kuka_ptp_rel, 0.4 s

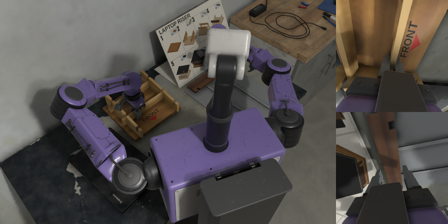R joints 80 33 98 53 -57 -106 120, 640 -265 58, -5 12 -99, -91 -40 0, 58. L joints 115 28 46 96 -50 -69 6, 515 147 43, 0 0 -100, -92 -40 0, 16. Torso joints 650. Base. Camera -364 242 1113, 61 -17 -77, -31 -95 -4

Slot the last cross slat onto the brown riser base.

R: PTP_REL {A1 0.00, A2 -0.37, A3 0.00, A4 -0.63, A5 0.00, A6 -0.06, A7 -0.22}
L: PTP_REL {A1 -0.39, A2 -0.23, A3 -0.13, A4 -0.55, A5 0.03, A6 0.24, A7 -0.41}
L: GRIP(0.0)
